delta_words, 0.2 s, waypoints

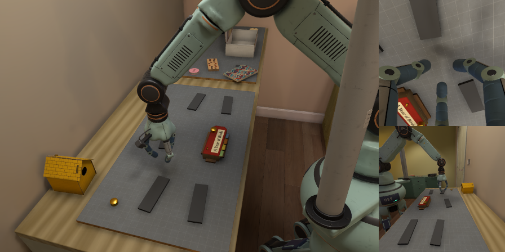R -114 607 616, 0 100 0, -47 0 88, 39, tips 0 -27 146, 24 14 146, -24 14 147. Base. Camera 690, -3 63 78, 100 5 0

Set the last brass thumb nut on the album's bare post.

R left 31 down 1 near 28 ccw 19 close 1i500500500m500499500
